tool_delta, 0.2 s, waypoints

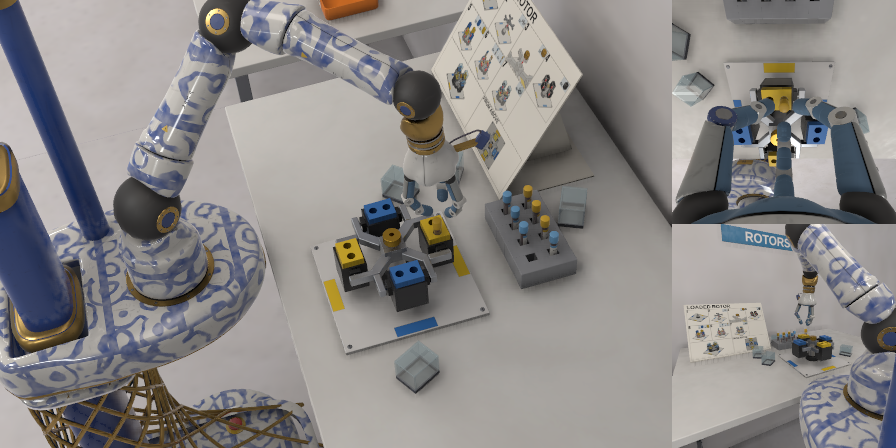R 33 1279 1221, 10 99 3, -27 6 -96, 25, tips 0 -21 146, 18 10 146, -18 10 146. Base. Camera 2358, -8 73 68, 99 11 0

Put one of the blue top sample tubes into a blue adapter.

R531485511501501503501t500500500i500500500m500500500 B500500500
